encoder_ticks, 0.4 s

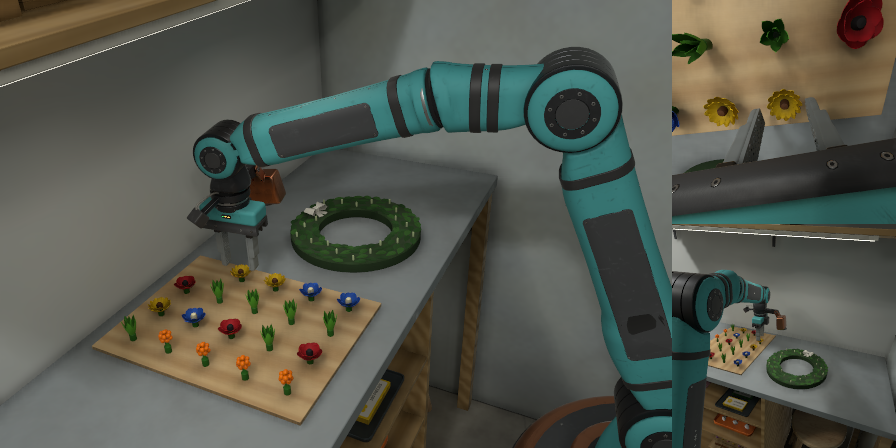R joints -20 18 90 0 72 93, 777 263 55, 0 0 -100, 96 29 0, 46. Camera 36 915 692, 53 -68 -51, -80 -60 -4
1819,2248,3070,2050,2872,3110,46

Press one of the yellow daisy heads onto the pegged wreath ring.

1819,2252,3087,2050,2849,3110,46
